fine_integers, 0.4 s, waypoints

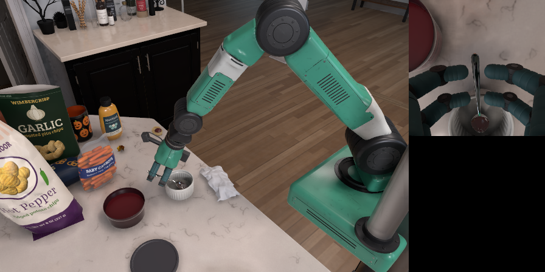R 464 401 58, 31 27 -91, 66 -75 0, 16, tips 18 -16 130, 18 16 130, -18 16 130, -18 -16 131. Camera -137 692 710, 62 -49 -61, -62 -79 0
46421,40057,5759,-27488,-10370,-5859,1623,1842,-1613,13002,1842,1610,13010,-1842,1584,13044,-1842,-1584,13062

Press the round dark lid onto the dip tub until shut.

46347,40121,7836,-27488,-10371,-5860,6621,1842,-4221,14353,1842,4698,14518,-1842,4761,14551,-1842,-4761,14569
